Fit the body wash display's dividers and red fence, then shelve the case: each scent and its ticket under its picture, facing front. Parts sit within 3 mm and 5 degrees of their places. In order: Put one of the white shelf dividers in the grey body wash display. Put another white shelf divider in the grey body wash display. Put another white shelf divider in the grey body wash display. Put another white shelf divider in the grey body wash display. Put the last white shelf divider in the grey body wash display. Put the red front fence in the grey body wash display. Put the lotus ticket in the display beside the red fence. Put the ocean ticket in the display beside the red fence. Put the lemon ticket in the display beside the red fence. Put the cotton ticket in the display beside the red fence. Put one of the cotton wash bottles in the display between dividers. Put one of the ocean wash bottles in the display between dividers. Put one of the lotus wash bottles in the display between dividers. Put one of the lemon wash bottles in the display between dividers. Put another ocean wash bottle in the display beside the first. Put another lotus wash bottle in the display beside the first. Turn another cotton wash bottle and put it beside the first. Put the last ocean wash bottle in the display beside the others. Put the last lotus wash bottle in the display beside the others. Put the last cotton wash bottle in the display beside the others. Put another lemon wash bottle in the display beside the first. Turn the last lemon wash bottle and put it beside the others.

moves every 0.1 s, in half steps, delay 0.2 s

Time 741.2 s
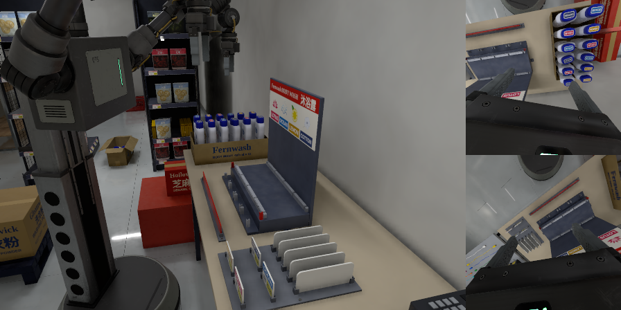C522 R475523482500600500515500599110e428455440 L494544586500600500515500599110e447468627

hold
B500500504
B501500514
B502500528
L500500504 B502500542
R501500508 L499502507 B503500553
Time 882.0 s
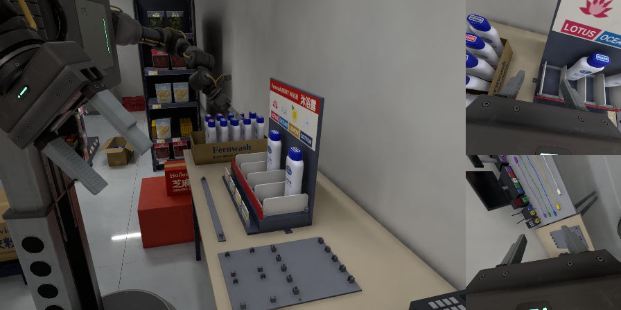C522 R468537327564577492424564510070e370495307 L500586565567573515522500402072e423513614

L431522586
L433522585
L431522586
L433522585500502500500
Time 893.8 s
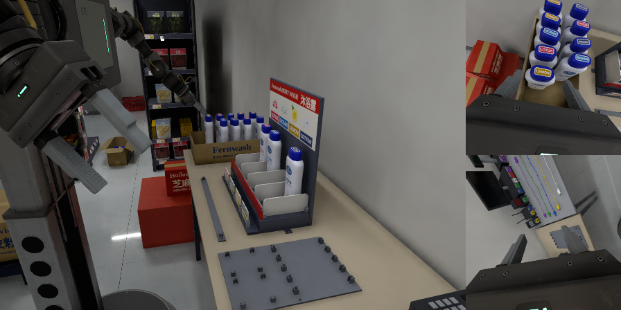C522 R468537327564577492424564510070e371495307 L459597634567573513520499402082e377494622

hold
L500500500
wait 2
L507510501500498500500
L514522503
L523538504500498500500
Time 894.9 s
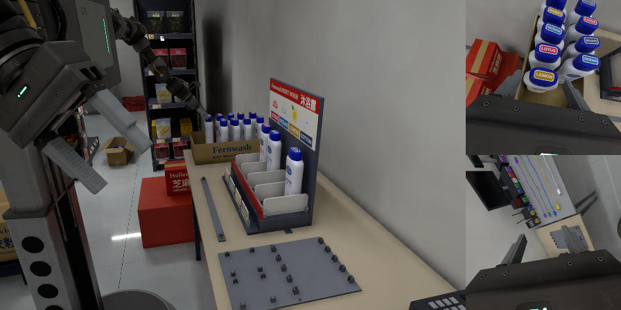C522 R468537327564577492424564510070e371495307 L465606636567573514521499402082e384502622

hold
L500500500
L500500500500500500469
hold
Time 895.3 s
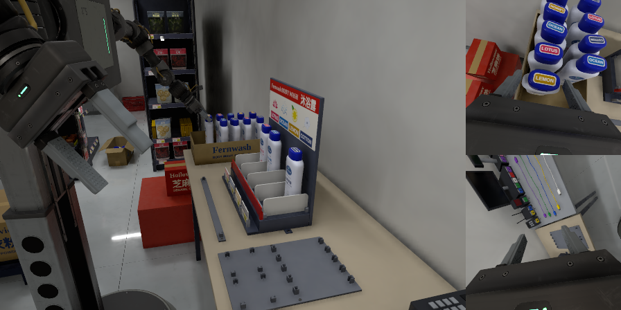C522 R468537327564577492424564510070e371495307 L466607636567573514522500402082e386503622

hold
hold
hold
hold
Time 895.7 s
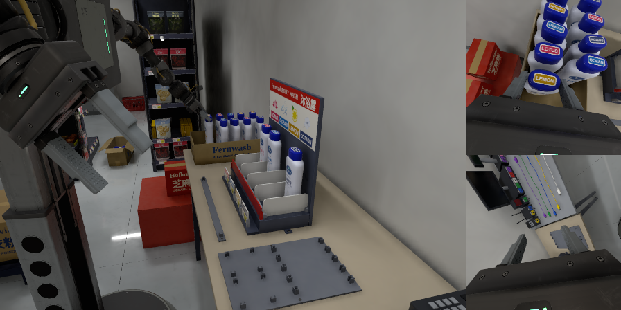C522 R468537327564577492424564510070e371495307 L466608636567573514522500402058e386503622

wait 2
L498486501500500500490
L498466501
L498434501
L494406496
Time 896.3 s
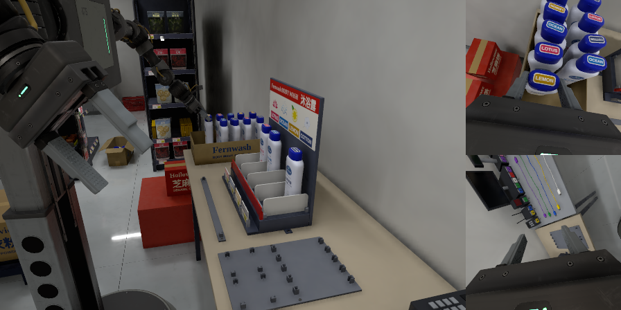C522 R468537328564577492424564510070e371495307 L466605636566573514522500402057e385502622

L496388489e433444495
L499386477501500497500e433452490
L509400453e449470490
L519420430e474476493
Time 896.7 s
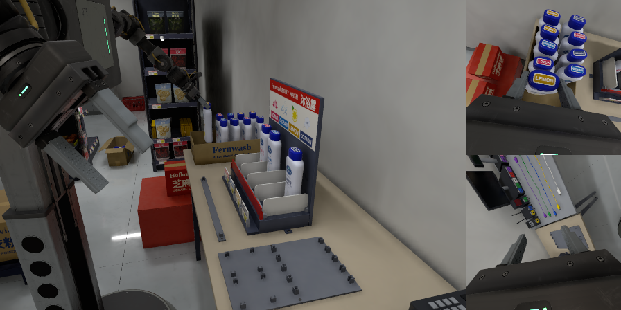C522 R468537327564577492424564510070e371495307 L465586634566574515522500402057e373491621

L529452406e500498500
L533474394
L537488388
L535496389
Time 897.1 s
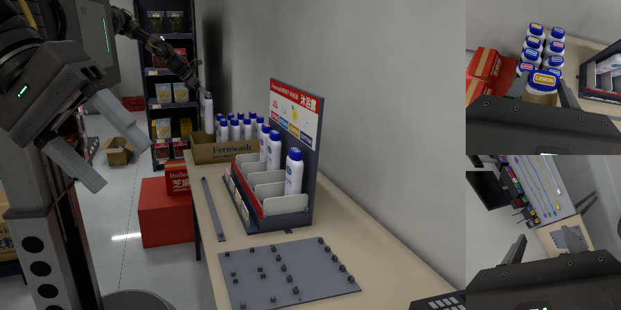C522 R468537328564577492424564510070e371495307 L471574614566573515522500402057e372490621

L536500391
L540500391
L548500394
L555498396
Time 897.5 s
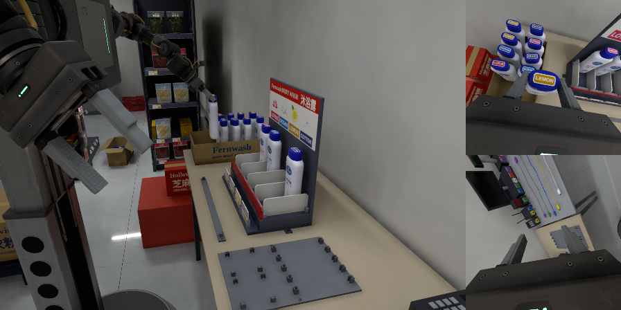C522 R468537328564577492424564510070e371495307 L477575595566573515522500402057e384497622

L560500398
L561500400e646542471
L561498400
L559496401
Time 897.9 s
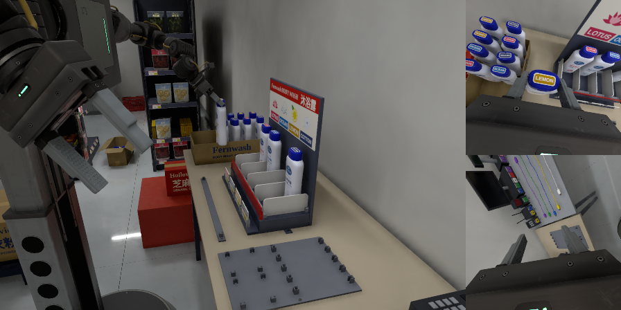C522 R468537328564577491424564510070e371495307 L490575572567573515522500402057e410507619

L556498398e670504419
L553498397e670474402
L553498397e662446383
L550498400500498500500e643434373
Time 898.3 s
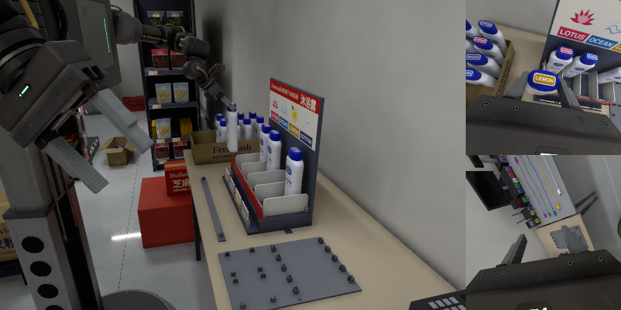C522 R468537328564577491424564510070e371495307 L500575554567573514521499402057e444508603

L550496400e620430365
L550496400e603430364
L550498400e585430358
L552498399e565448366
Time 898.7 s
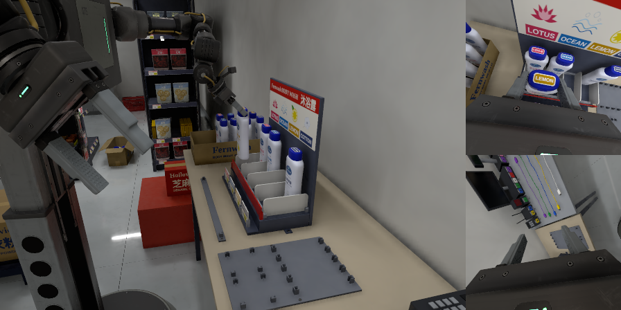C522 R468537327564577491424564510070e371495307 L511575533567573515522500402057e469495576

L552496399e546484389
L551496397e535510404
L559498405e525518419
L569500419e519514430
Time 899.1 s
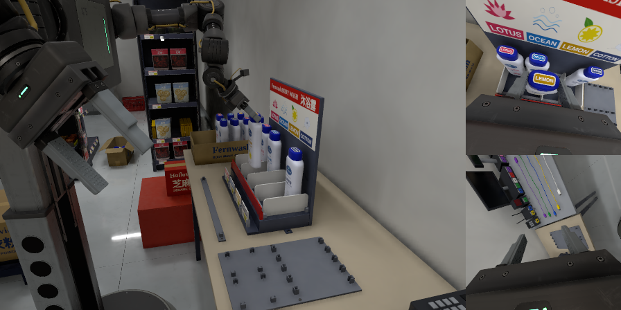C522 R468537327564577492424564510070e371495307 L521575513566573515522500403057e479490553

L583502454e508510462
L588502488
L572500512
L547500515
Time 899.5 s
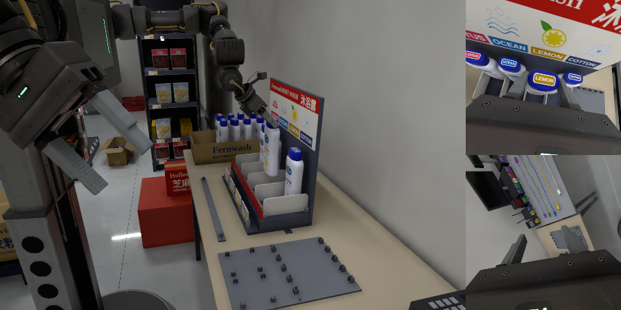C522 R468537327564577492424564510070e371495307 L537576501566573515522500403057e482492543

L520498511
hold
L497496499
L499496498
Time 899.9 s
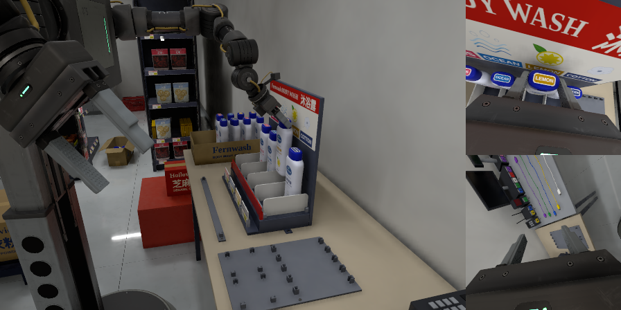C522 R468537328564577492424564510070e371495307 L544577504567573514522499402057e481493544

hold
hold
hold
hold
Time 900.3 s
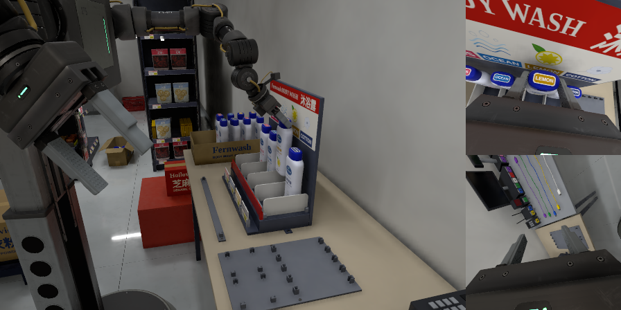C522 R468537327564577492424564510070e371495307 L544577503567573515522499402057e481493544

hold
hold
hold
L498506501
L498516501
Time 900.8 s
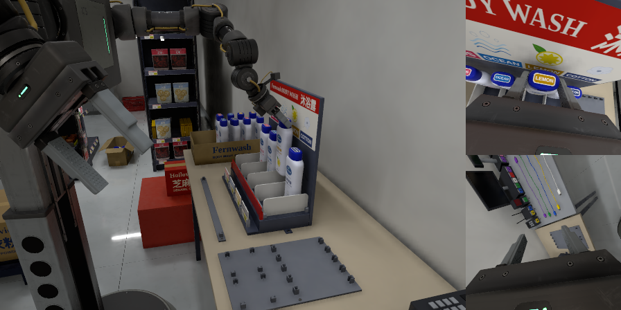C522 R468537327564577492424564510070e371495307 L544577503567573515522499402057e481493544

L498526501
L497532499
L497544499
L498552501
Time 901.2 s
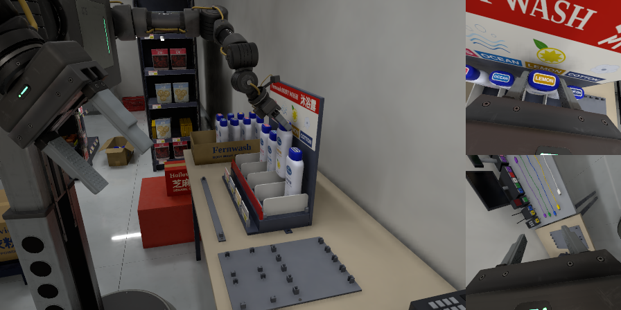C522 R468537327564577492424564510070e371495307 L544581503567573515522499402057e482497544

L498558501
L498554501
L498538501
L498522501
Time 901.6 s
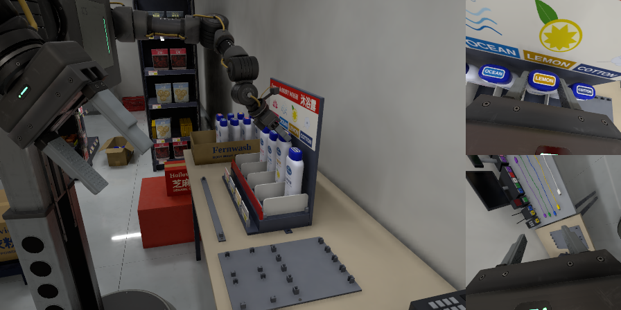C522 R468537327564577492424564510070e371495307 L544592503567573515522499402057e481505542

L497508499
hold
hold
L498500501500500500500
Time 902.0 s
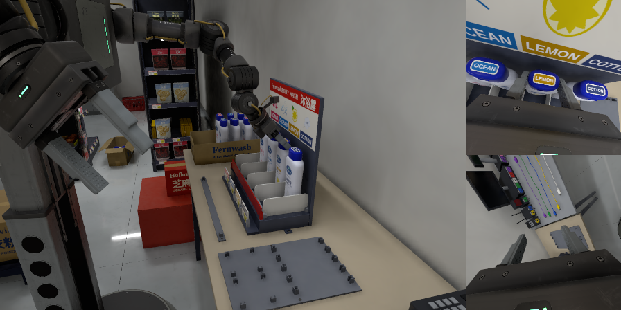C522 R468537327564577492424564510070e371495307 L544596503567573515522500402057e481507542

hold
hold
L500502500501500502515
hold
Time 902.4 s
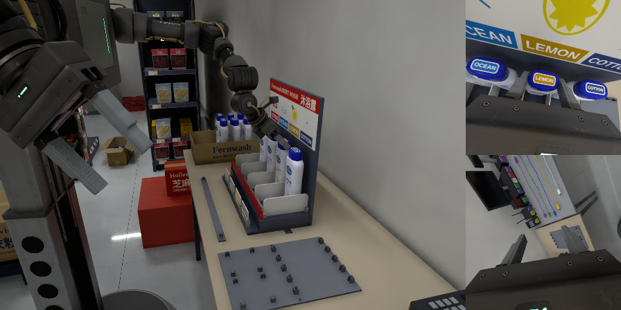C522 R468537327564577492424564510070e371495307 L543596503567572515522500402057e481507542

hold
L498502501500500500500
hold
hold
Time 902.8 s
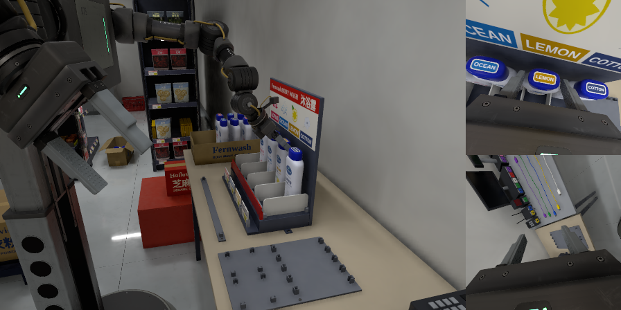C522 R468537327564577492424564510070e371495307 L543597503567573515522500402072e481507541

L496490500e503488501
L490476497e503480501
L477456501e503466512
L457436511e500454528
L446436537
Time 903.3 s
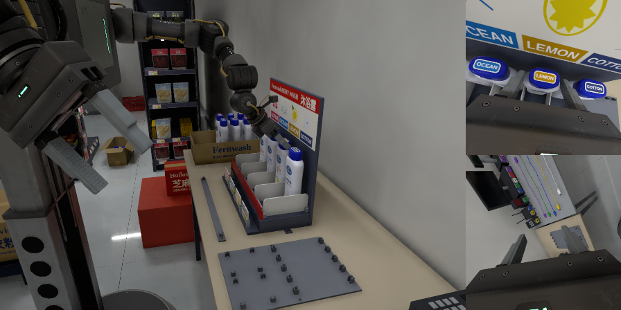C522 R468537327564577492424564510070e371495307 L542594503567573515522500402072e481504542

L440460571
L442488597
L443502609
L445504609e457490608
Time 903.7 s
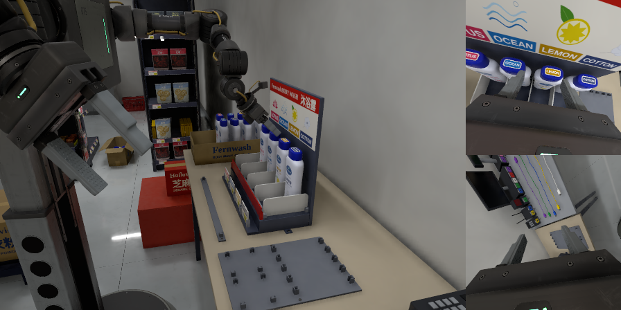C522 R468537327564577492424564510070e371495307 L531584512567572515522500402072e478497556

L446504606e448490607
L445502604e436492610
L443504605501502502500
L445502604e400518626
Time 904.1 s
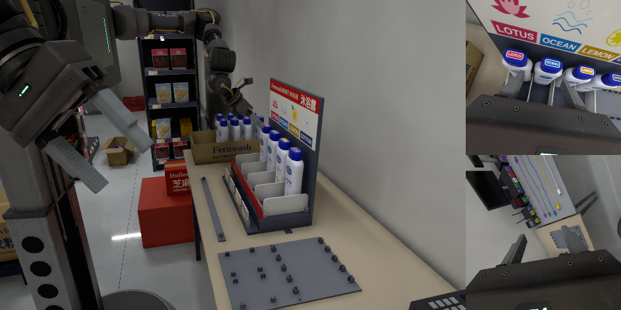C522 R468537328564577492424564510070e370494307 L520584534567573515522500402072e468495578

L446504606e383524621
L444506607e374520609
L447506603e371512597
L444514602e358526585
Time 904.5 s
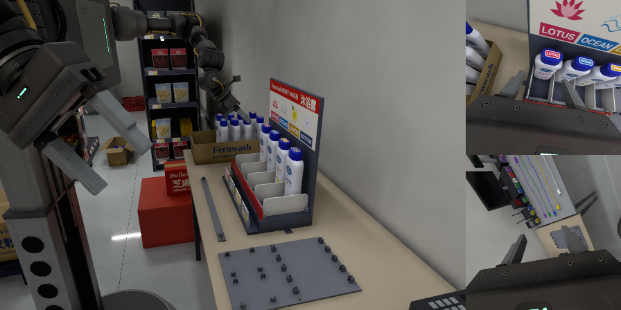C522 R468537327564577492424564510070e371495307 L509585555567573515521500402072e446498602

L446518602
L445522604500502500510
L448522601
L446526602
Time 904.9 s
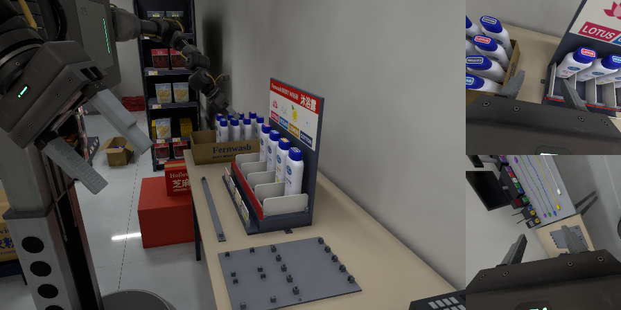C522 R468537327564577492424564510070e371495307 L499588576567573515521500402072e419502617

L448526601
L449526598
L448526596
L456522583
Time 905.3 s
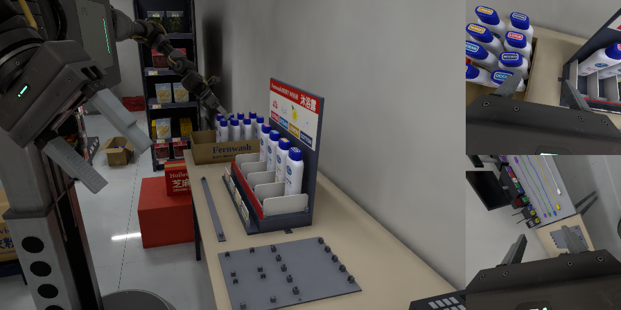C522 R468537327564577492424564510070e371495307 L488593597567573514521500402082e399503621

L467516563
L482508535
hold
hold
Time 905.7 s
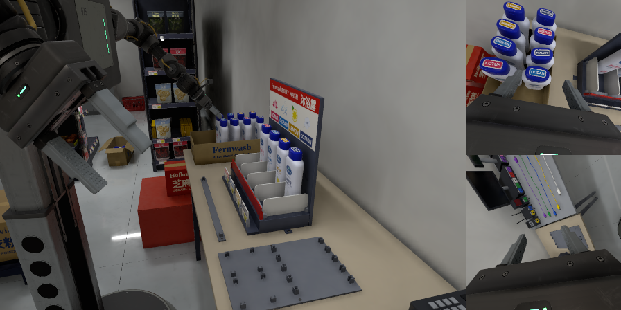C522 R468537328564577492424564510070e371495307 L480597613567573514520500402082e391502622

L501500497
hold
hold
hold
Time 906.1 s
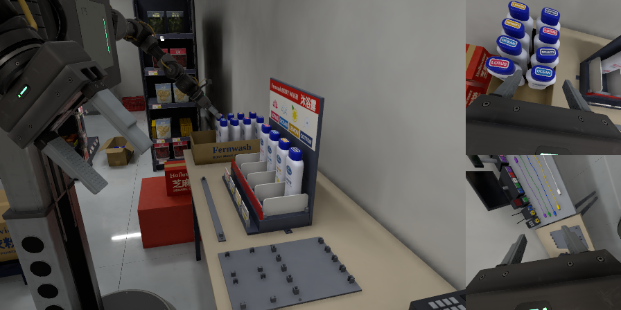C522 R468537327564577492424564510070e371495307 L480597613567573514520500402082e391502622

hold
L500500500
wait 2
L507510501500498500500
L514522503500496500500
L523538504500496500500
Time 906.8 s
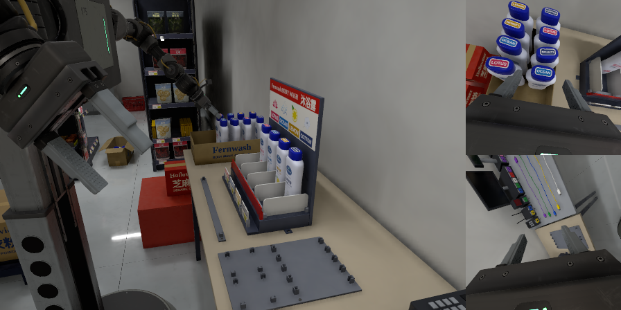C522 R468537327564577492424564510070e371495307 L480598613567573514521500402082e391502622

L529544508500496500500
L526540507
L519528505
L510514503
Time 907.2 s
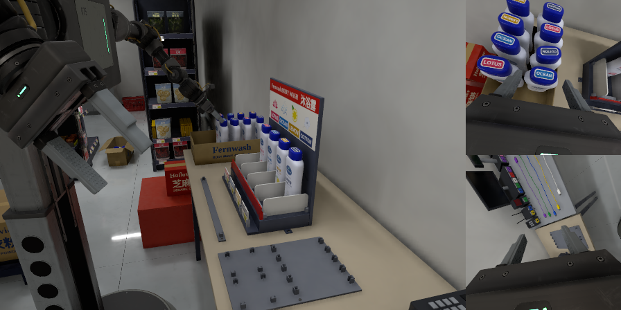C522 R468537327564577492424564510070e371495307 L485605614566573516523500403082e401506621

hold
hold
L500500500500500500469
hold
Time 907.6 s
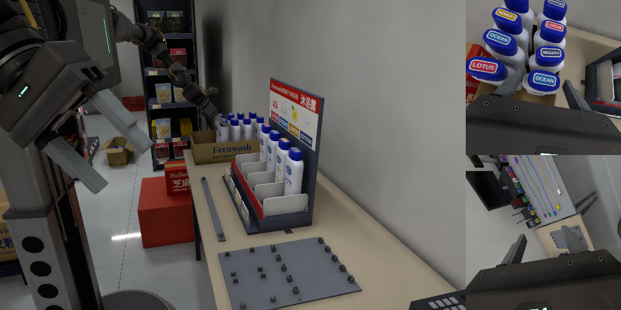C522 R468537327564577492424564510070e371495307 L486608615566573516523500403082e403507620

hold
hold
hold
hold
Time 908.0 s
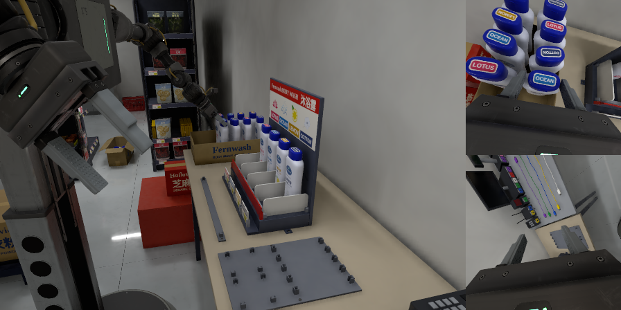C522 R468537327564577492424564510070e371495307 L487608615566573516523500403058e403507620

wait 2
L498484501500500500490
L498466501
L498434501
L495406498
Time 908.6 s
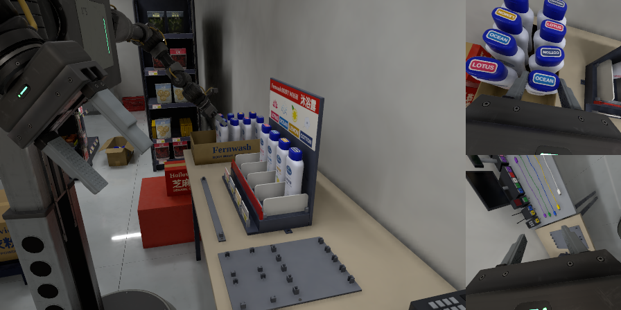C522 R468537328564577492424564510070e371495307 L486605615566574516523500403057e401506621

L494386496
L497384493
L505396474
L517416452
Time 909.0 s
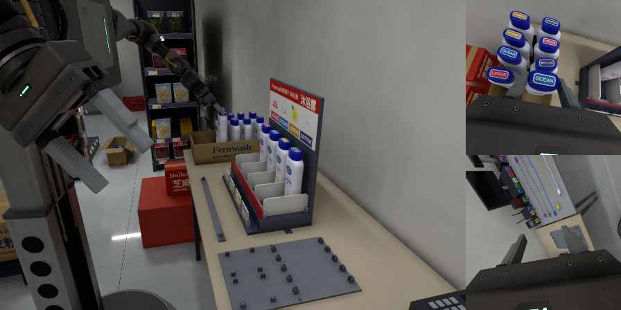C522 R468537328564577492424564510070e371495307 L485588615566574516523500403057e389499622

L531448423499502496500
L543480403
L546498389499502498500e597502493
L546500389
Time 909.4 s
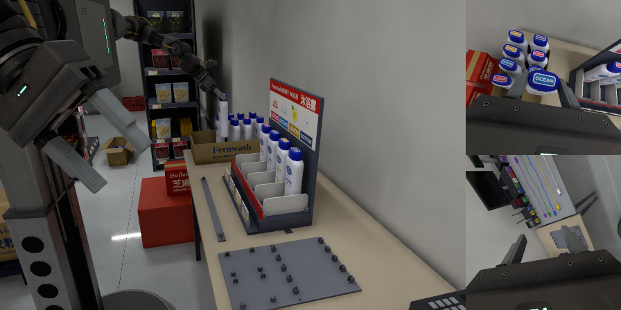C522 R468537328564577492424564510070e371495307 L490574601567573515523500403057e393498622

L547496391
L544498394
L543498392
L545498391e640490441
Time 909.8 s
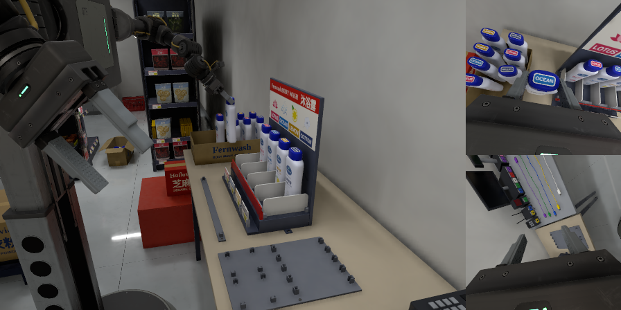C522 R468537328564577492424564510070e371495307 L498575582567573515522500403057e417499618

L547498391e642488425
L547496393e639484412
L544498394e628486401
L544496394
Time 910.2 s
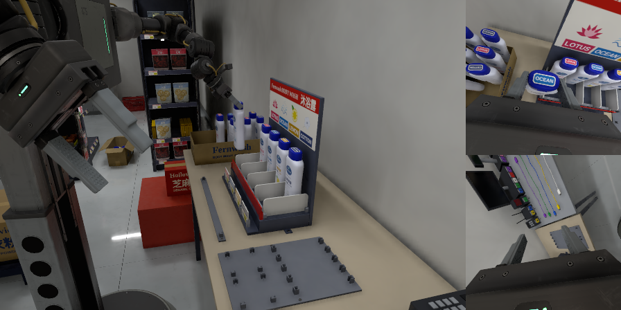C522 R468537328564577491424564510070e371495307 L507575560567573515522500402057e445497603

L541498393
L544496396
L547500403
L551502417
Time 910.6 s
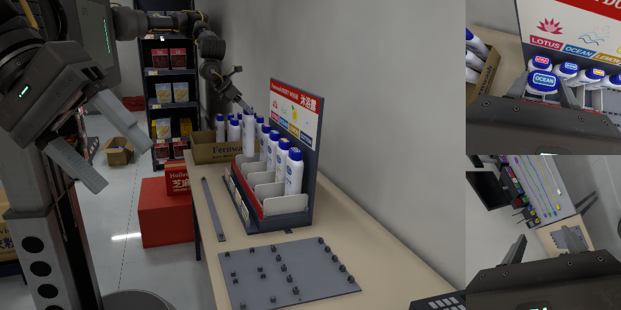C522 R468537327564577491424564510070e371495307 L516575539567573515522500402057e467495581

L544504448
L535504479
L519502499
hold
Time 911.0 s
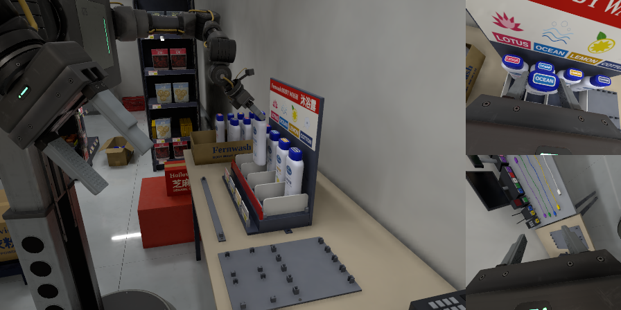C522 R468537327564577492424564510070e371495307 L526576524567573515522500403057e473497569

hold
hold
hold
hold
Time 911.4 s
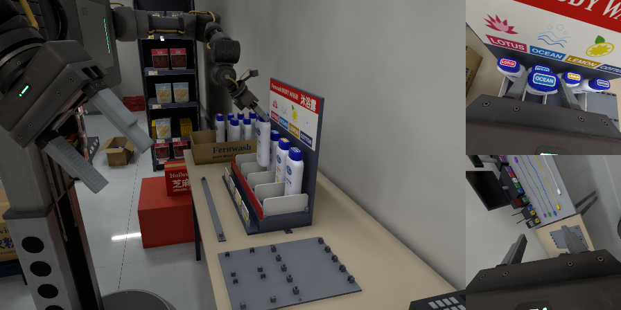C522 R468537328564577492424564510070e371495307 L527577524567573515522499403057e473498569

hold
hold
hold
L498504501
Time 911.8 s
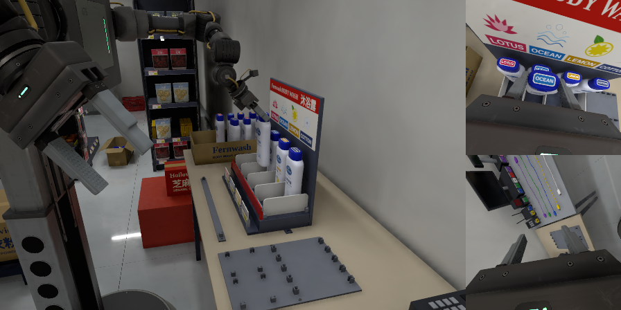C522 R468537327564577492424564510070e371495307 L527577524567573515522499403057e473498569

L498514501e500506500
L498526501502500499500e502512495
L498532501
L498544501
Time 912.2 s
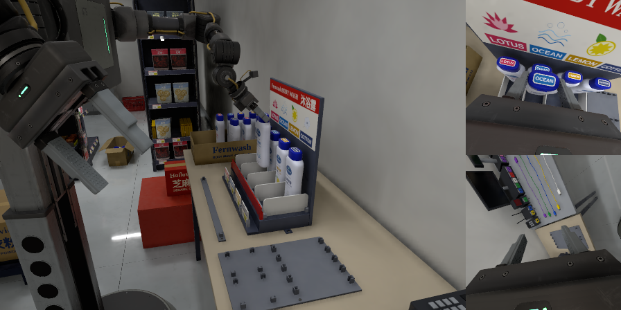C522 R468537327564577492424564510070e371495307 L527579524567573515522500403057e473499569

L498554501
L498556501
L497552499
L497538499
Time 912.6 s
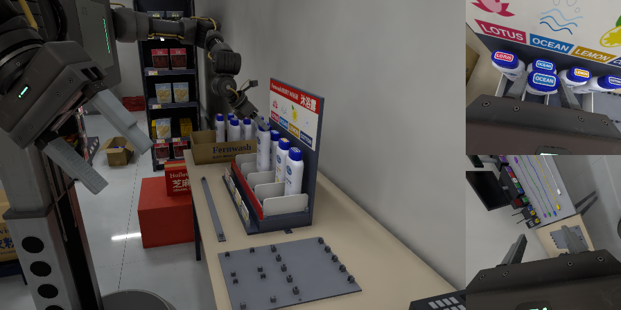C522 R468537327564577492424564510070e371495307 L527590524567573515522500403057e473506568

L497524499
hold
L498500501
hold
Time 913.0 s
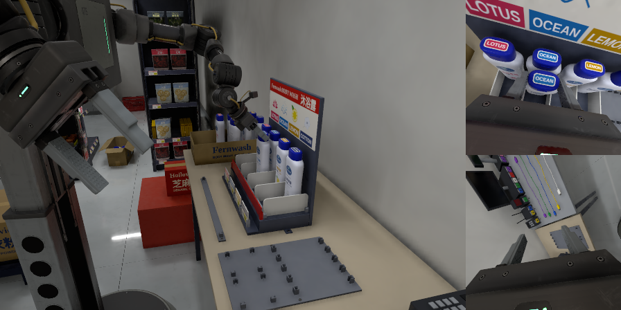C522 R468537327564577492424564510070e371495307 L527596524567573515522500403057e472510568

hold
L498502501500500500515
hold
hold
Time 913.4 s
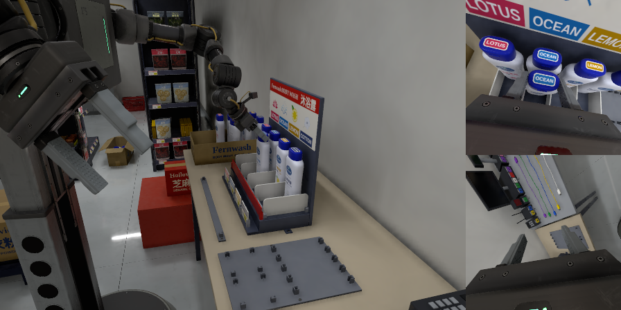C522 R468537327564577492424564510070e371495307 L527596524567572515522500403061e472510568

hold
L496492500
L490478497
L477456501
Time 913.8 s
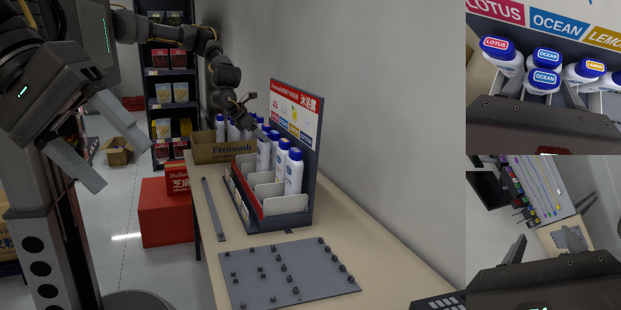C522 R468537327564577492424564510070e371495307 L527596524567572515522500403072e472510568

L459434510e501458513
L450438535
L449462570
L450490600501498502500
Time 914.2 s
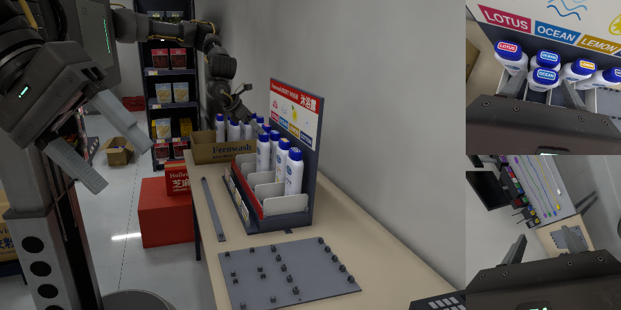C522 R468537327564577492424564510070e371495307 L520585527568572515522500402072e472504572

L454502611
L454504611
L453506609e386498613
L453506607498498501500
